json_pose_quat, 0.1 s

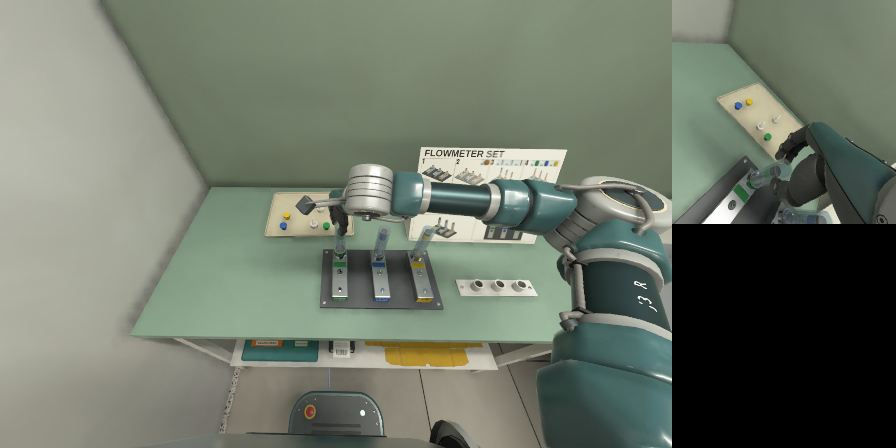R 492 -2 1041, -2 2 -100, 96 26 -1, 24, tips 15 24 124, 23 63 125, 6 64 124, -10 43 56, -22 42 51. Base. Camera 131 -2 1477, 64 1 -77, 2 -100 0
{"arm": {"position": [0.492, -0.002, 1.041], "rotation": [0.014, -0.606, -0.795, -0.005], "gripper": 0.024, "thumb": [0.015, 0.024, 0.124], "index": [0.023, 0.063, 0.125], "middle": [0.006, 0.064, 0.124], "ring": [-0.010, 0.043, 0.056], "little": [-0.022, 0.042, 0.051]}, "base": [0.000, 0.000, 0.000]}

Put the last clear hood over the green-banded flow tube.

{"arm": {"position": [0.493, -0.002, 1.037], "gripper": 0.009, "thumb": [0.015, 0.040, 0.120], "index": [0.023, 0.057, 0.124], "middle": [0.006, 0.055, 0.121], "ring": [-0.010, 0.043, 0.055], "little": [-0.021, 0.041, 0.052]}}
